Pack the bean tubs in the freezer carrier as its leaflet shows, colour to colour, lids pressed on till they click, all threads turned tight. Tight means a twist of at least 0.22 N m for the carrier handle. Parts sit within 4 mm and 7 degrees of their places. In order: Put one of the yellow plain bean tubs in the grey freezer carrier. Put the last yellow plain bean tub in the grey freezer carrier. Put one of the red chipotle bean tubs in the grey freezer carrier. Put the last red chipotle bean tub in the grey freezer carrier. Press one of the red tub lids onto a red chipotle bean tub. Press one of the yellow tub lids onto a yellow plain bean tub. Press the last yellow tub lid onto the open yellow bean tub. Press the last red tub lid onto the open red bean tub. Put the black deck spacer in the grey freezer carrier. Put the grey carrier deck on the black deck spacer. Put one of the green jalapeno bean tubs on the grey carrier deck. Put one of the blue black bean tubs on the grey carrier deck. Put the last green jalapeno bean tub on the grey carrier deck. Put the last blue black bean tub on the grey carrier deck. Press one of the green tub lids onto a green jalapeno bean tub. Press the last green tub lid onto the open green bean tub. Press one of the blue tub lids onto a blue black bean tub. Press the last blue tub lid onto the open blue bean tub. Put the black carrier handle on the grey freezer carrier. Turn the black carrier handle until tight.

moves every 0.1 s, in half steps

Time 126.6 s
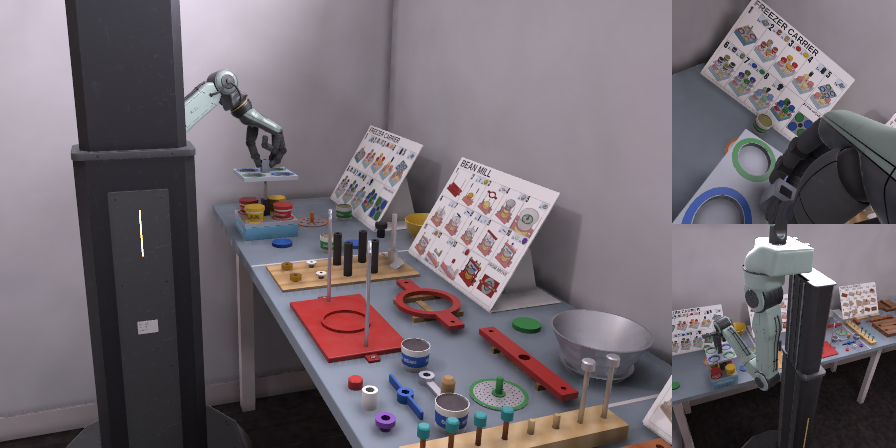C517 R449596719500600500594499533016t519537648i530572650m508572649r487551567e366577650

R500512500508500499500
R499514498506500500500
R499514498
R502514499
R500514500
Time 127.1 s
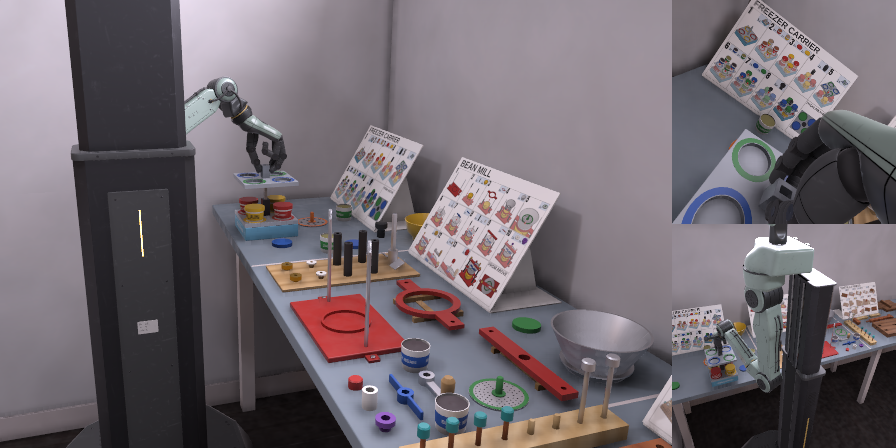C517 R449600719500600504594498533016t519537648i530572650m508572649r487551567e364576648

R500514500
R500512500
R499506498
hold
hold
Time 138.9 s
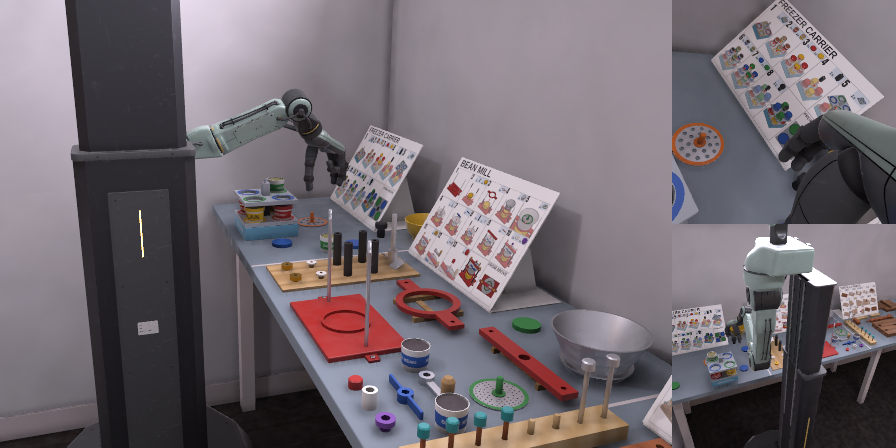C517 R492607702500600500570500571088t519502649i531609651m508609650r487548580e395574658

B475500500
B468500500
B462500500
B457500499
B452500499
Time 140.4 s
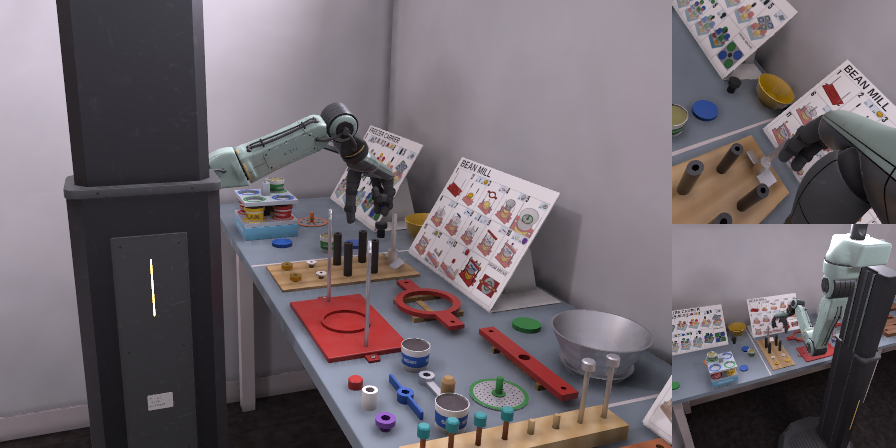C517 R521607622500600500570500571088t519502649i531609651m508609650r487548580e423574578

B448500500
B453500500
B458500500
B464500500
B471500499
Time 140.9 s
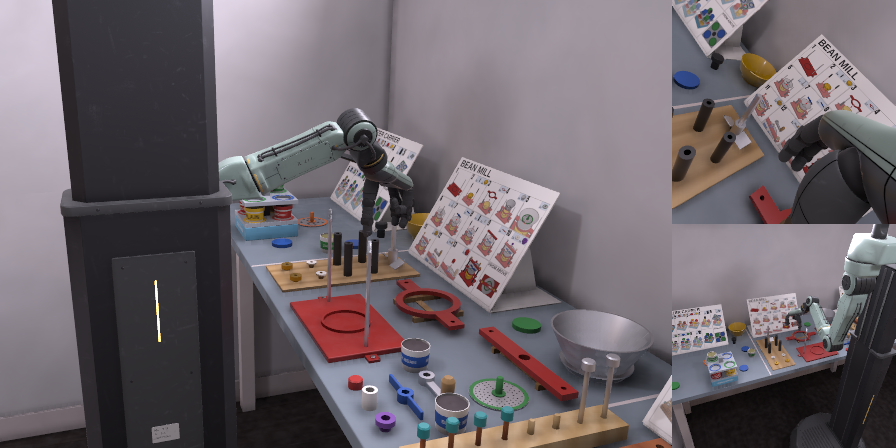C517 R529607598500600500570500571088t519502649i531609651m508609650r487548580e431574555

B478500499
B485500500
B492500500
B497500498
B500500493
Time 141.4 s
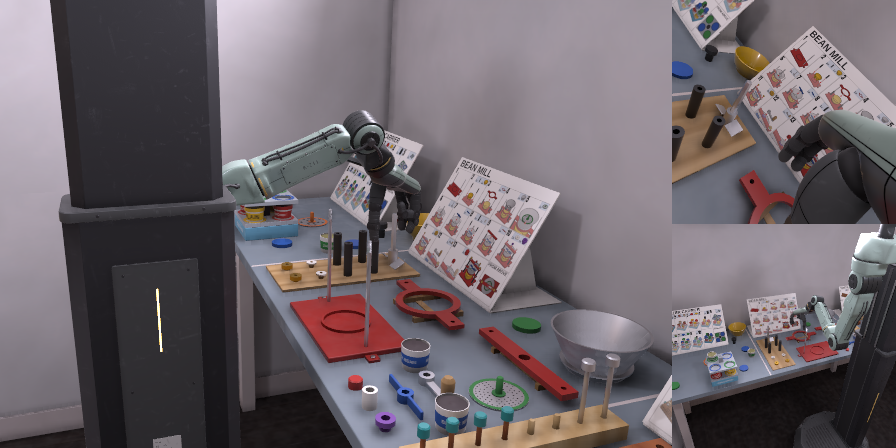C517 R532607591500600500571500571088t519502649i531609651m508609650r487548580e434574548

B500500485
B499500476
B499500468
R501498496 B499500461
B498500455
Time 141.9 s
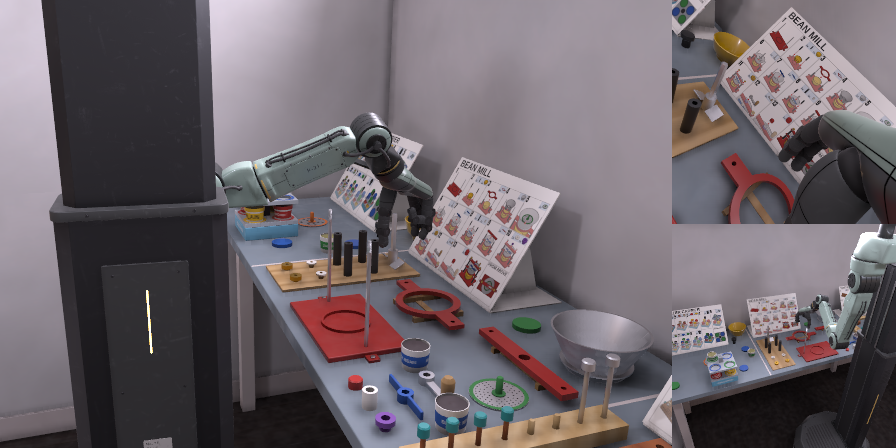C517 R538607579500600500577500563088t519502649i531609651m508609650r487548580e436574546

R500500500 B498500449
B498500444
B498500440
B498500437
R499500498 B497500435
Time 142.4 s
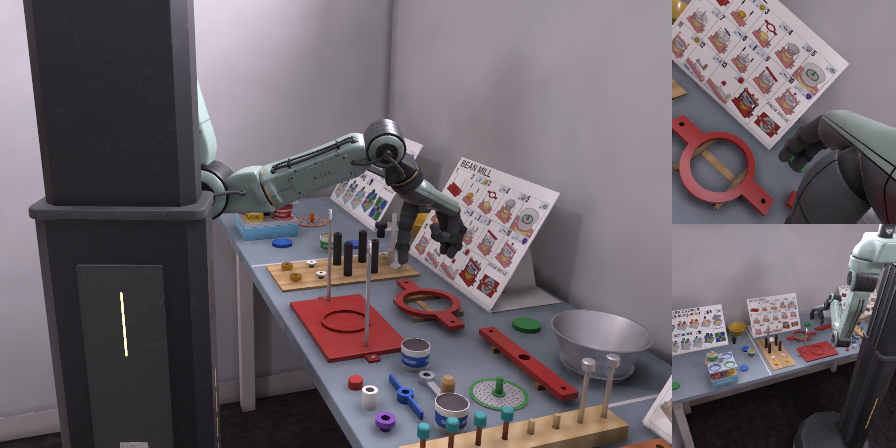C517 R548607550500600500589500545088t519502649i531609651m508609650r487548580e441574540

B497500434
B498500434
B498500436
B497500438
B497500441
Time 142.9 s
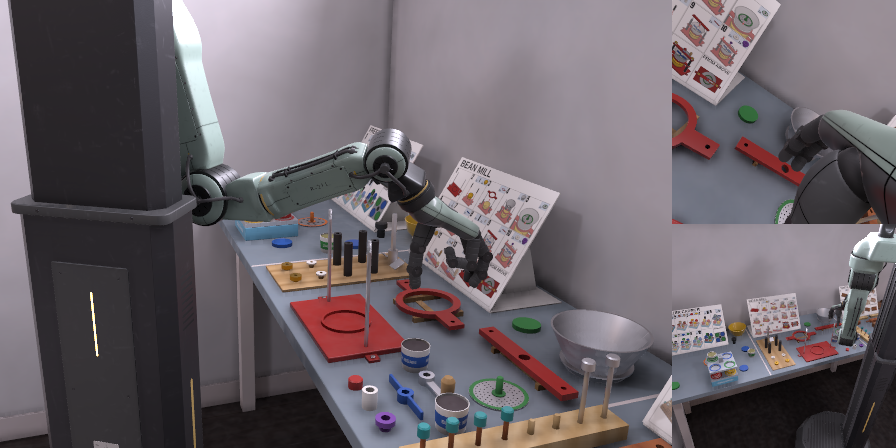C517 R550607515500600500598500522088t519502649i531609651m508609650r487548580e444574532

B498500445
B498500450
R501500502 B498500456
B499500463
B499500470
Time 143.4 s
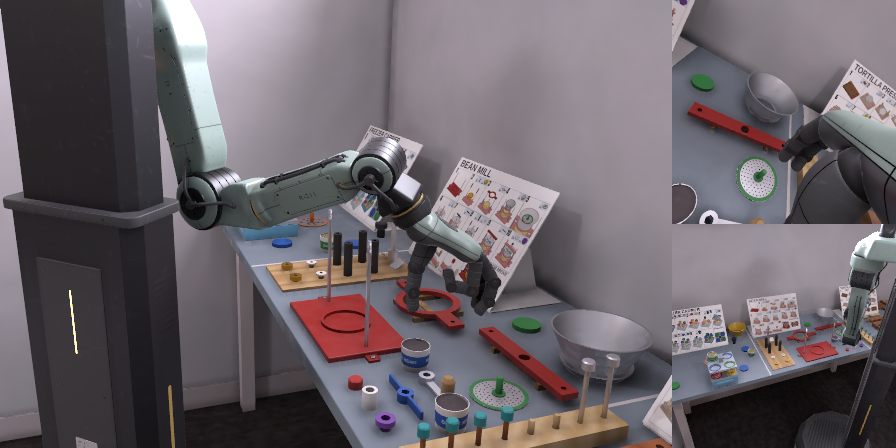C517 R547607490500600500600500504088t519502649i531609651m508609650r487548580e445574526

R501498502 B499500478
B499500486
R501500502
hold
hold
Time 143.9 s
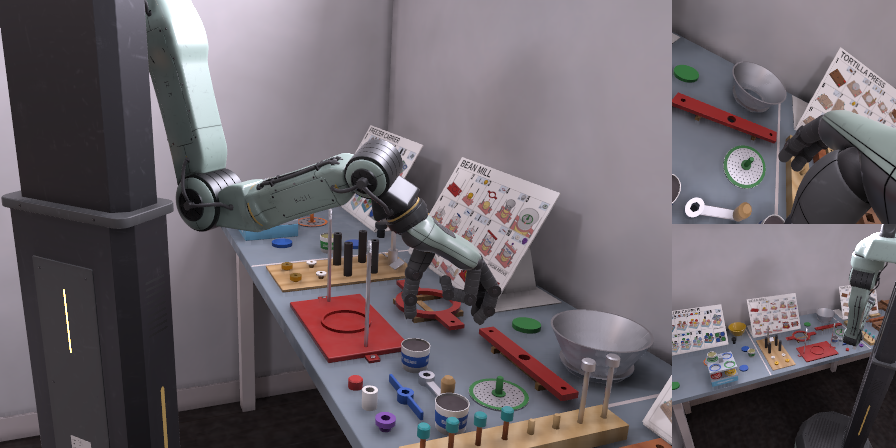C517 R545607484500600500600500499088t519502649i531609651m508609650r487548580e446574524

hold
hold
R502514489500498500500
R504530475500496500500
R504546464500492500500
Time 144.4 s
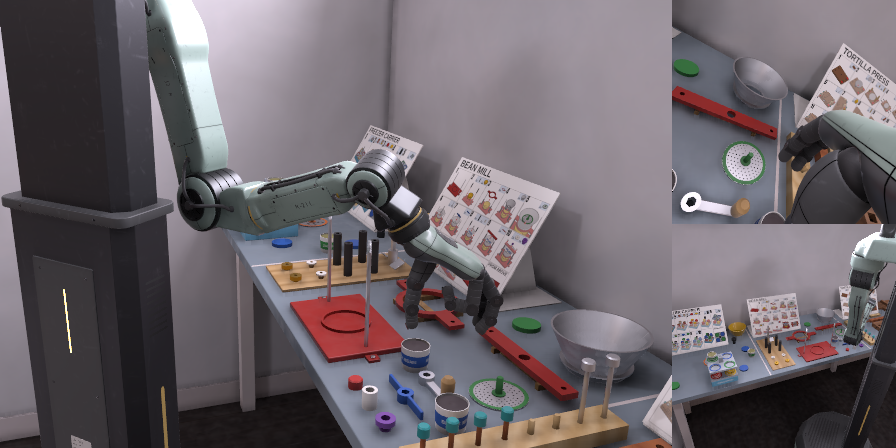C517 R546611481500600500600500501088t519502649i531609651m508609650r487548580e446574523

R506554457500490500500
R506558453500490500500
R506556453499490498500
R505548460499492498500
R502538471
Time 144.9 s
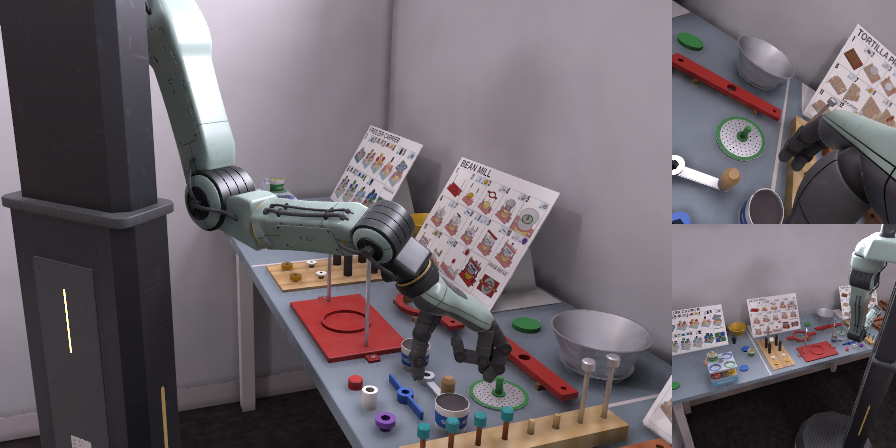C517 R547626469500600501599500510088t519502649i531609651m508609650r487548580e451571516

R503520484498498501500
R501506496
R500500500499500498500
hold
hold
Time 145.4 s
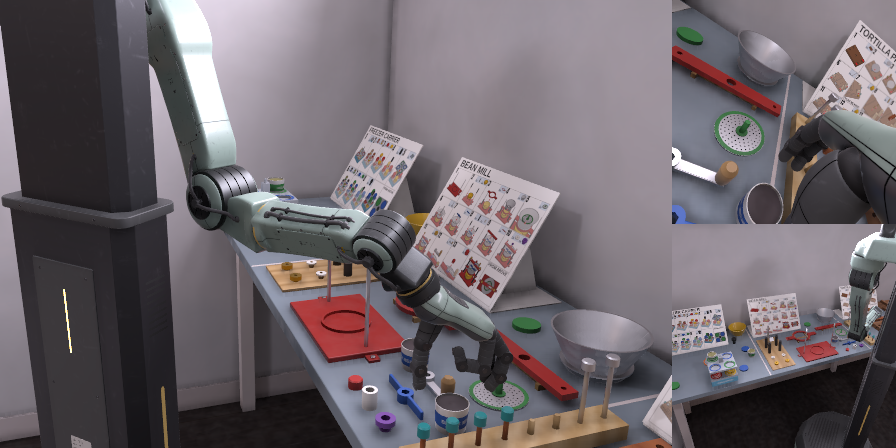C517 R548628468500600500599500511088t519502649i531609651m508609650r487548580e452570514

hold
hold
R498518501t500503500i500499500m500497500
R498536501t500506500i500496500m500493500
R497544499t500509500i500492500m500490500
R499542498t500510500i500491500m500489500
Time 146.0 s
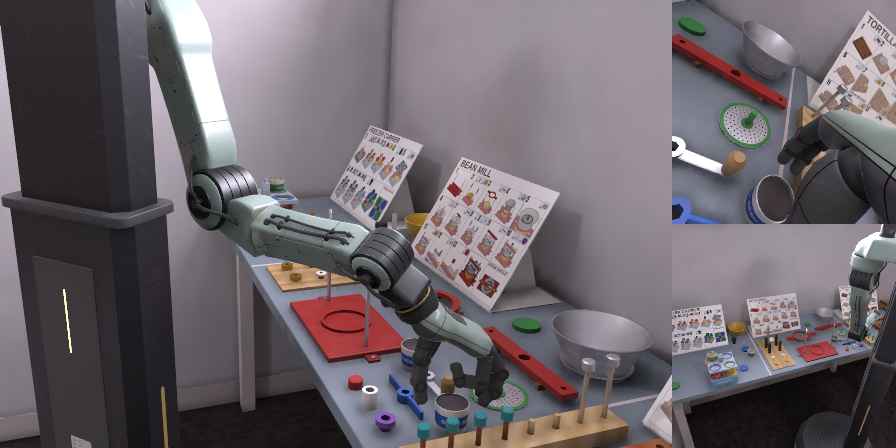C517 R547636467500600500599500511074t519509649i531603651m508601650r487548580e452570514

R500534500t500510500i500491500m500489500
R500524500t500510500i500491500m500489500
R500512500t500509500i500490500m500489500
Rt500509500i500489500m500490500
Rt500509500i500489500m500494500
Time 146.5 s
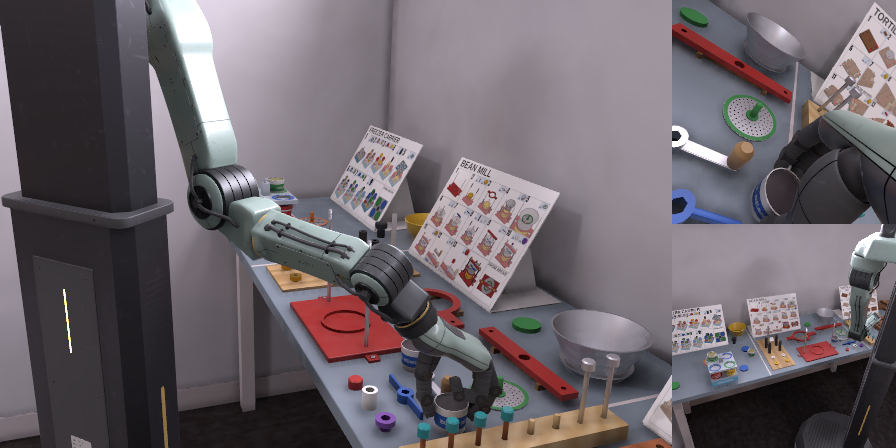C517 R547640467500600500599500511046t520522649i531588651m508586651r487548580e453570514

Rt500497499i500493499m500500499
Rt500502499i500497499m500497498
R500498500t500508499i499496499m500494498r500500498
R500482500t501515498i499496499m500493498r500500496
R499464503t501516498i499495499
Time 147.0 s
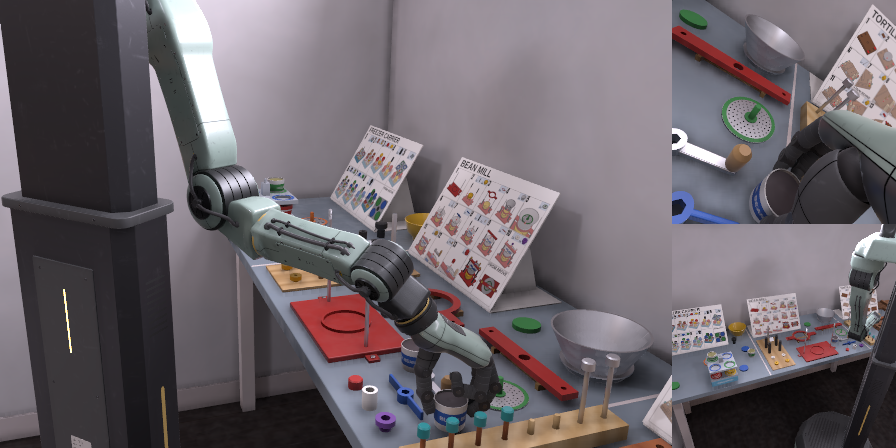C517 R547638467500600500599500511044t520521649i531585650m508585650r487548577e453570514

R498446507i499494499m500493499r500500496
R498432513501498502500m500492498r500500497
R494424532r500500497
R490426555500498500500i500493499r500501497
R487440577
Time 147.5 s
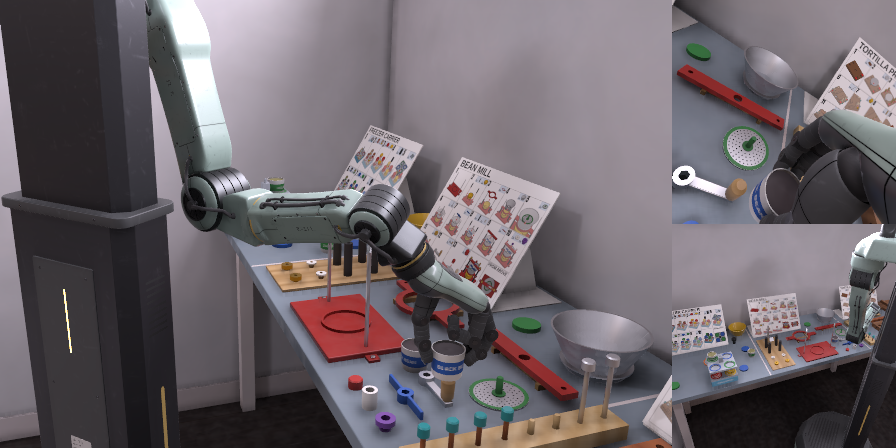C517 R546619476501600500599500512044t520522649i531585650m508585650r487549572e449572519

R485458593501498502500t500514498r500501497
R484474602
R482484604503498501500r500501497
R482488604
R484486604502498499500
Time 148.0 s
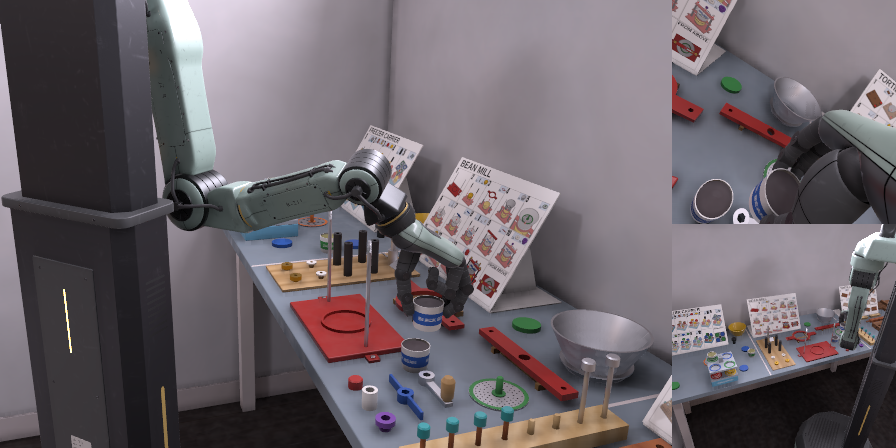C517 R541613504500600500599500513044t520522649i531585650m508585650r487550568e438576531

R482486604500496500500t501514498r500501499
R482486604
R482486604
R484486602502498499500
R484486602502496499500
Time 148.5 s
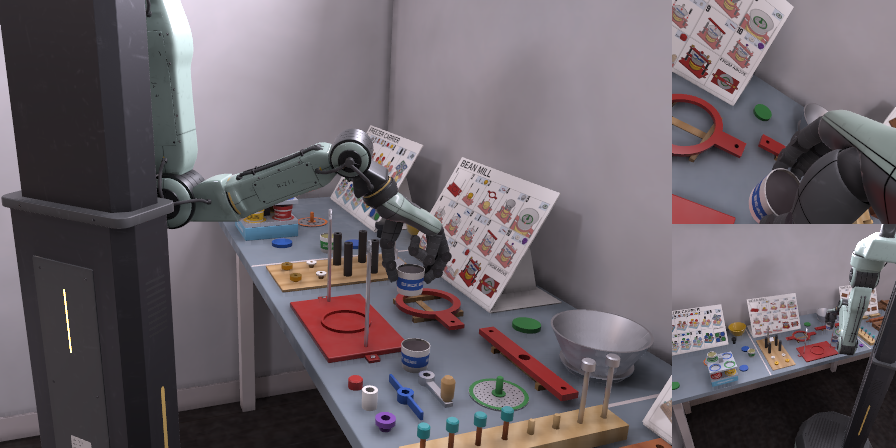C517 R536609533500600499599500515044t520522649i531585650m508585650r487551567e427577537

R482486602
R482486602503498501500
R482486604503498501500
R484486604502496499500
R484486602
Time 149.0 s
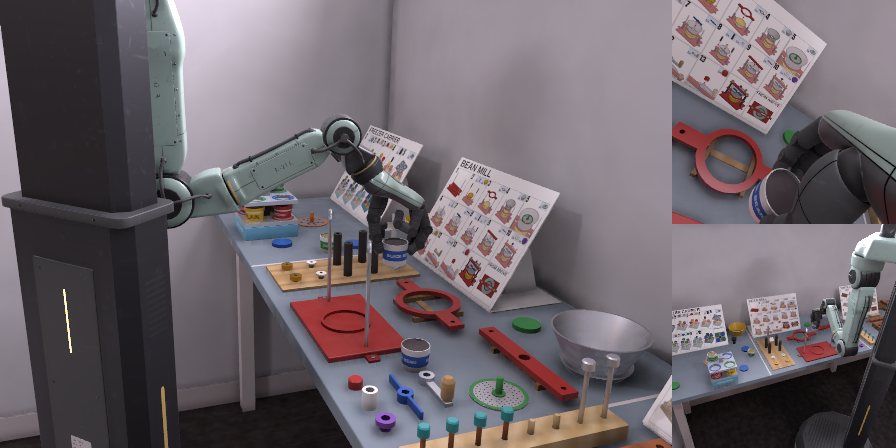C517 R532605562500600499598500517044t520522649i531585650m508585650r487551567e423577537

R482486602503498501500
R478488604503498501500
R475490602503496501500
R472490599
R470492598
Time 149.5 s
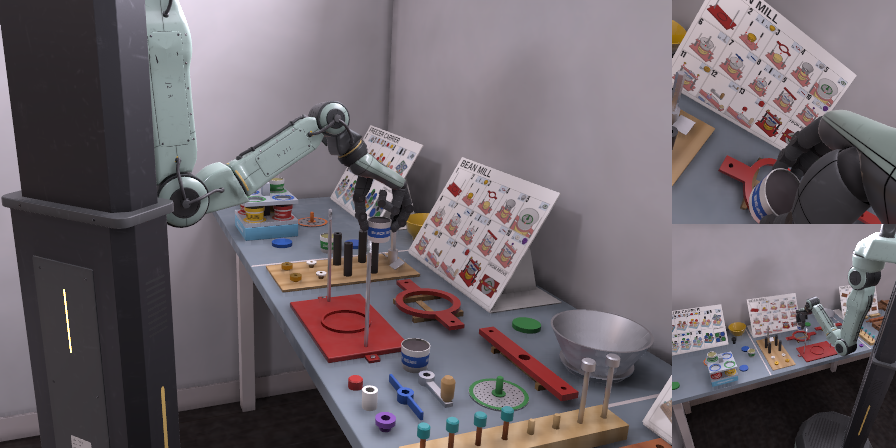C517 R525602590500600499598500519044t520522649i531585650m508585650r487551567e427577539

R467492601502496499500
R464496600
R463496597
R458496596501498502500
R456498595501496502500
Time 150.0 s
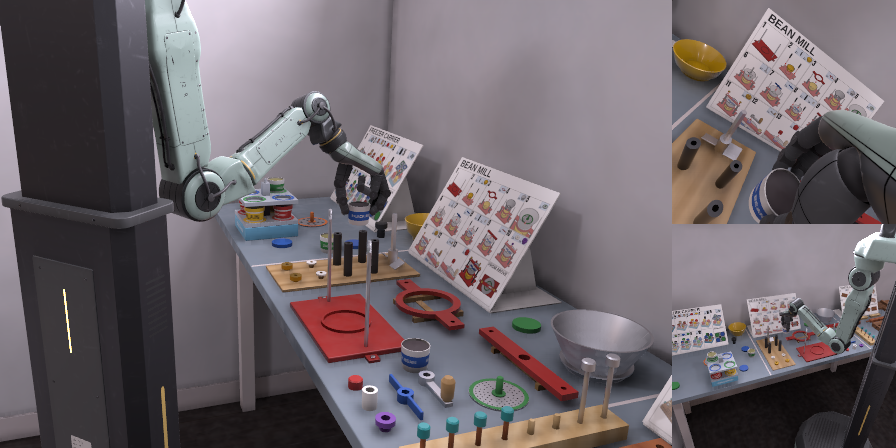C517 R514601617500600499598500521044t520522649i531585650m508585650r487551567e433576546

R453500594
R451500594503498501500
R451500592503496501500
R450502591
R451502592
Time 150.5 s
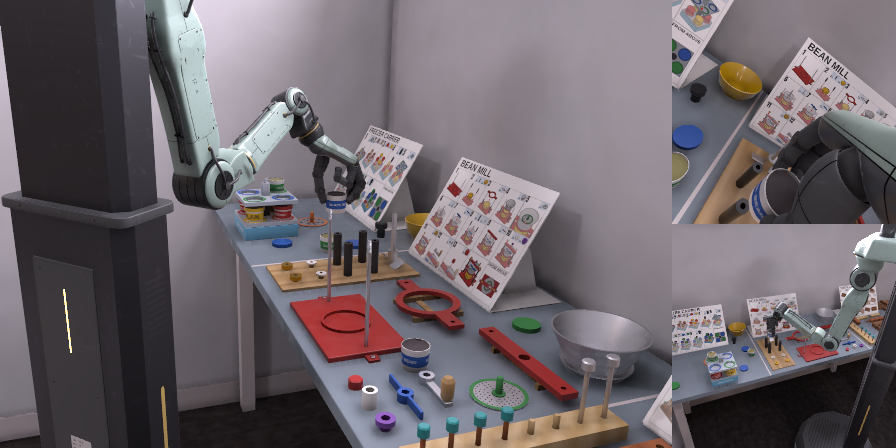C517 R500602643500600500597500523044t520522649i531585650m508585650r487551567e436574558

R449502593501498502500
R448502591
R448502591502496499500
R451500592
R450500591
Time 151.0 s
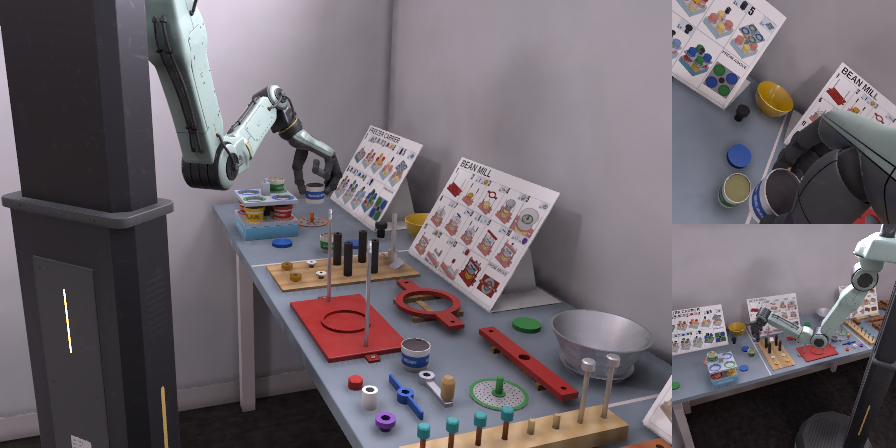C517 R486602669500600500597500525044t520522649i531585650m508585650r487551567e436569575

R448500591501498502500
R448502591
R449502593
R450500591502498499500
R450500591502496499500
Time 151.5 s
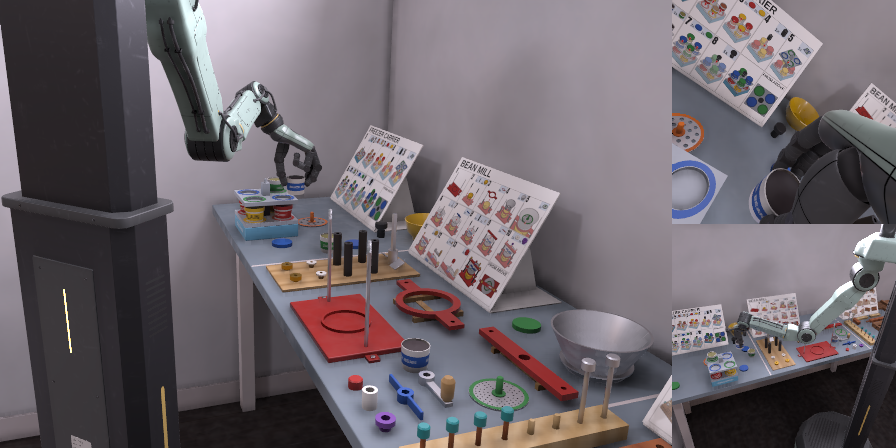C517 R472603694500600499596500526044t520522649i531585650m508585650r487551567e433558595

R451500588
R455502580503498501500
R463506569
R478518544
R490528520
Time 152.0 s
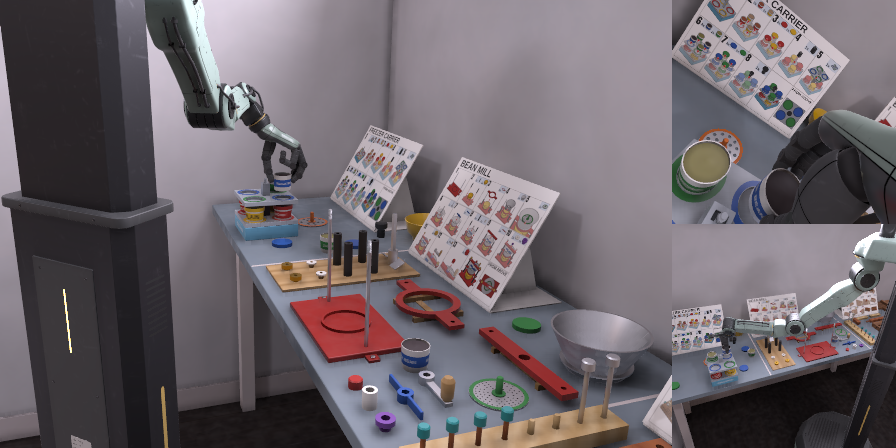C517 R462606712500600499596500527044t520522649i531585650m508585650r487551567e429543613

R498522505
R500506500
hold
hold
hold
hold
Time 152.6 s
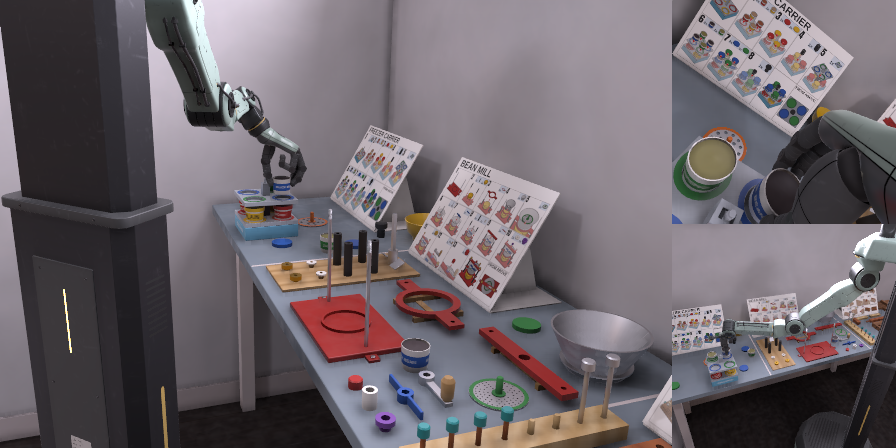C517 R462608712500600500596500528044t520522649i531585650m508585650r487551567e429543614

R502500499
hold
R502498499
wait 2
R502512499
R502526499497500499500
R502526499
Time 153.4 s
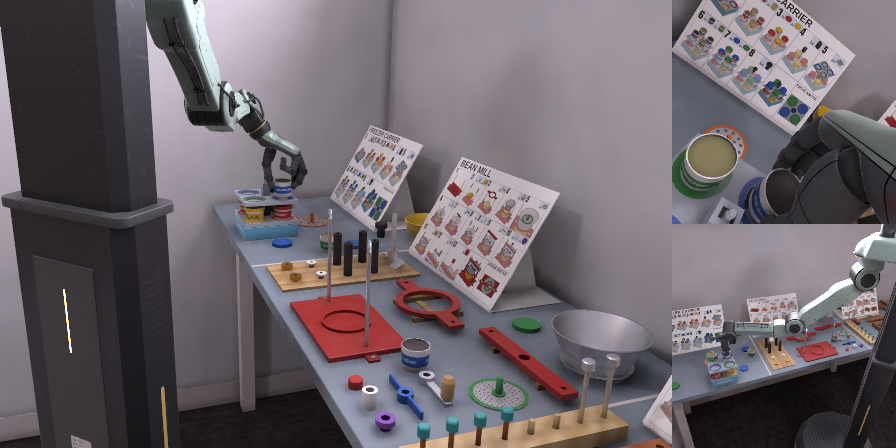C517 R463611712500600499596500528044t520522649i531585650m508585650r487551567e429542615

R501518502
R500510500
hold
Rt502514498i498494499m500491497
hold
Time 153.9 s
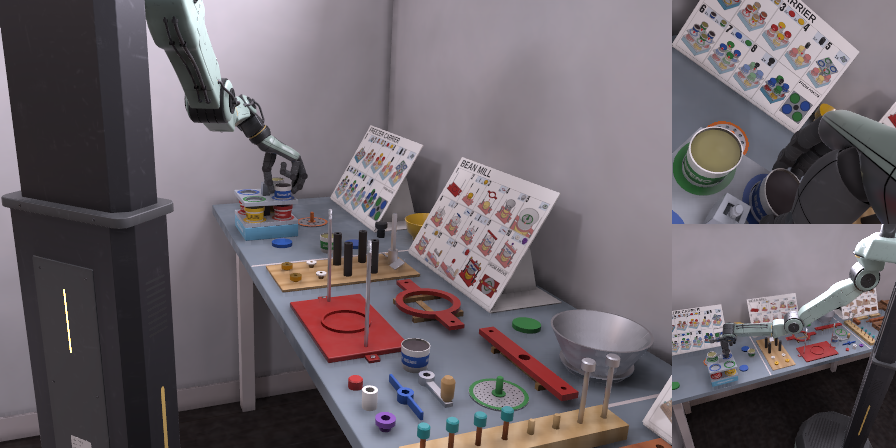C517 R463614712500600499596500528044t520522649i531585650m508585650r487551567e429541615

Rt501510499i499495499m500493498
Rt500504500i500498500m500498500
R500498500t499500500i501500500m500501500
Rt499500500i501501500
Rt499500500m500501500
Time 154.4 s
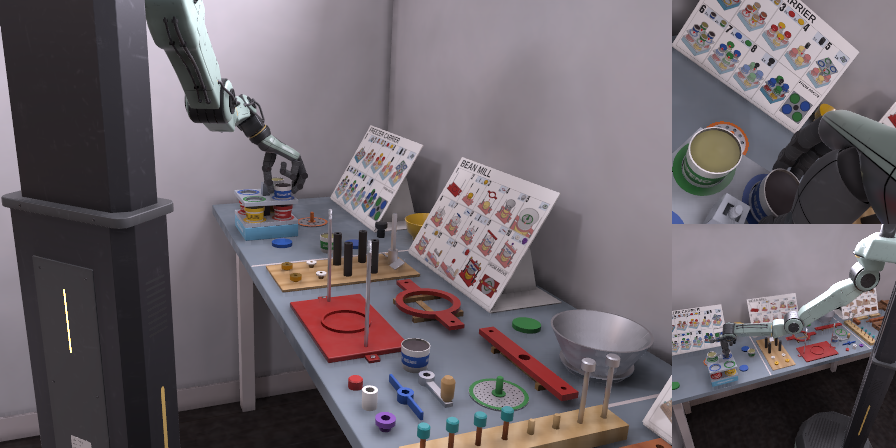C517 R463614712500600499596500528047t520520649i531586651m508586650r487551567e429541615

Rt500499500i500501500m500501500
R500496500t500497500i500503500m500503500
R500484500t500494499i499508499m500509499r500499503
R503474497500498500500t500492499i499511499m500511499r500497507
R515478484500488500500t500491500i500512500m500511500r500498509
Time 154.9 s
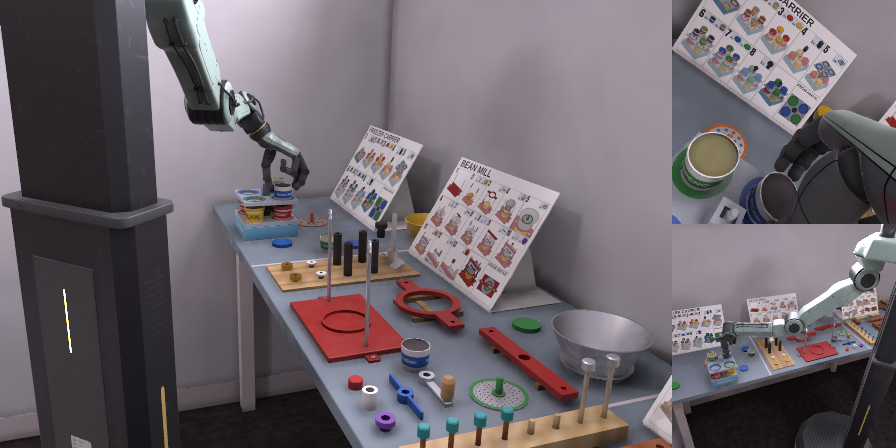C517 R463610712500600499596500528061t520514648i531594650m508595650r487550571e430542614

R531492468500478500500t500491500i500511500m500510500
R544510452501470502500t500490500i500510500m500510500r500500505
R550524446501466502500t500492500i500508500m500509500
R552532445500464500500t500496500
R549532448500464500500t500499500r500500501
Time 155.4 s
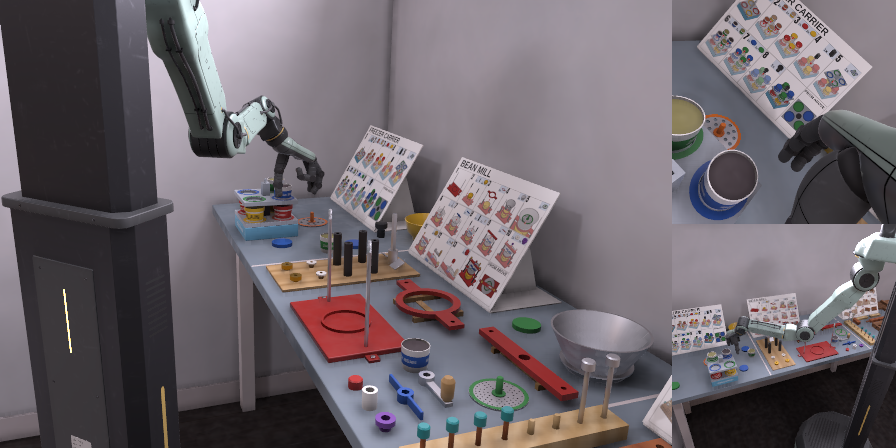C517 R474613700500600499584500554088t520501649i531609650m508609650r487549579e436558595

R547530449500464500500t500501500
R547528449500464500500
R547528449502464499500
R549530448503464501500
R551530447501464502500
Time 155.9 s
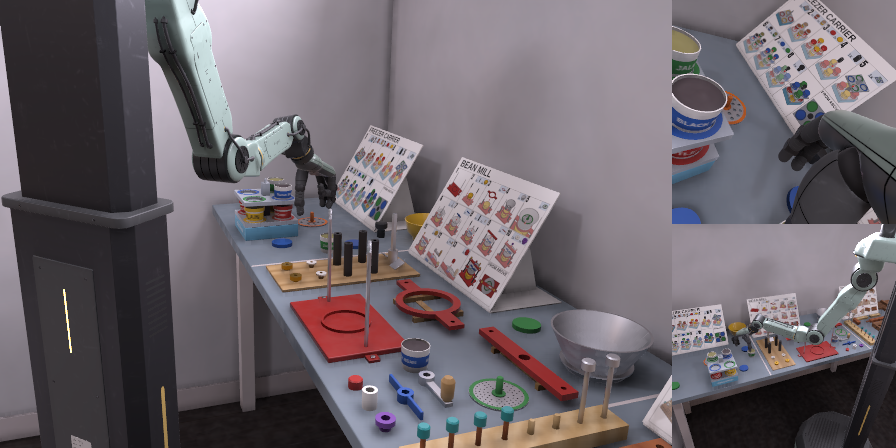C517 R487621686500600500560500580088t520502649i531609650m508610650r487549579e441567579

R549530448500466500500
R542528453500472500500
R535522462500480500500
R520512480500488500500
hold
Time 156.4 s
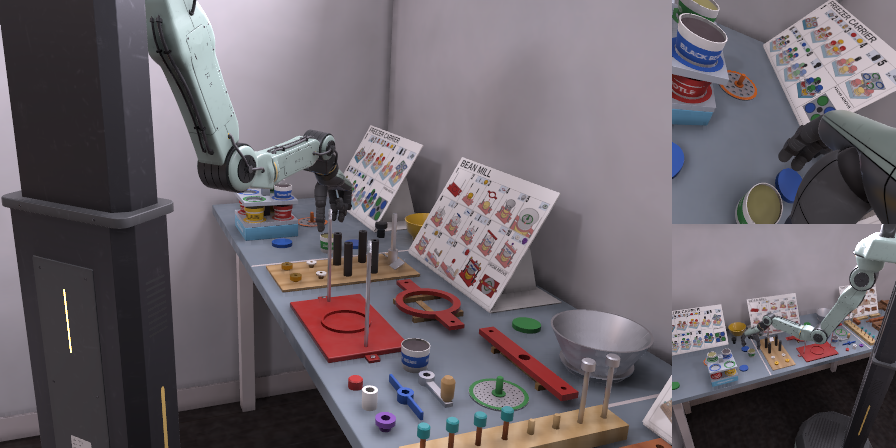C517 R497628675500600500540500592088t520502649i531609650m508610650r487549579e446569572

hold
hold
hold
R499500498
R499510498t500504500i500497500m500496500
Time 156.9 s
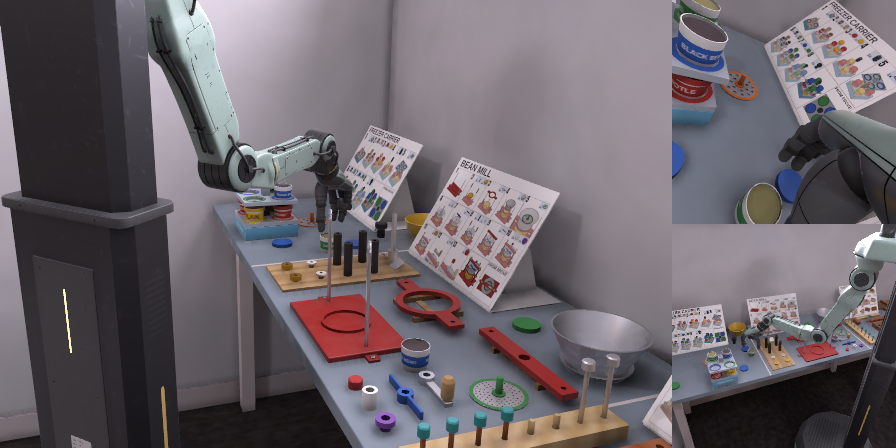C517 R497628675500600500540500592088t520502649i531609650m508610650r487549579e446569572

R500528500t500508500i500494500m500493500
R500542500t500510500i500491500m500490500
R500544500t500511500i500490500m500490500
R500540500t500511500i500489500m500489500
R500530500t500510500i500489500m500489500
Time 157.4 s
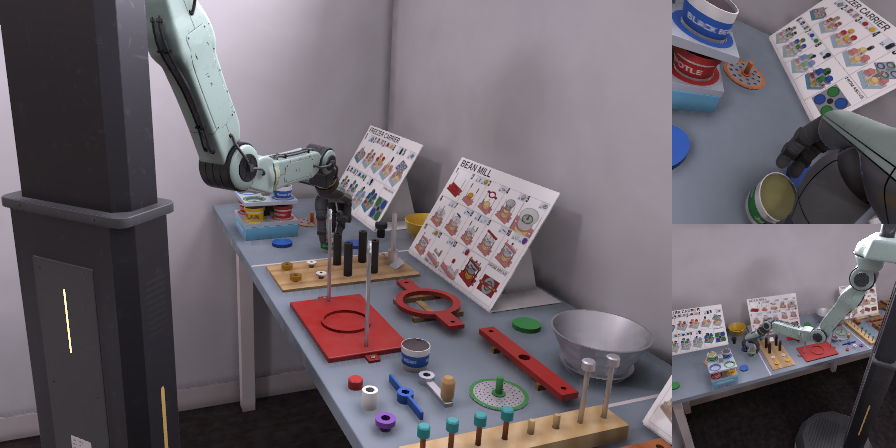C517 R497638675500600500540500592061t520516649i531596650m508596650r487549579e446568572

R499520498t500509500i500489500m500489500
Rt500509500i500489500m500489500
Rt500509500i500494500m500495500
Rt500501499i499499499m500499499
Rt500506499i499498499m500498499r500500498
Rt501511498i499495499m500495498r500500496
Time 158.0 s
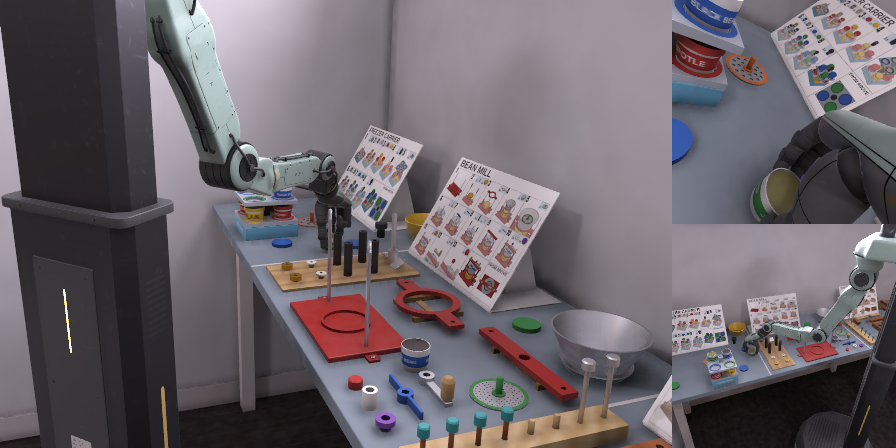C517 R497640675500600500540500592046t520522649i531587650m508587650r487549579e446568573

R500490500t501512498
R500474500t501513498i499492499m500492498r500500497
R496456501500494500500r500500497
R490440502500488500500r500500497
R474430505500480500500r500501497
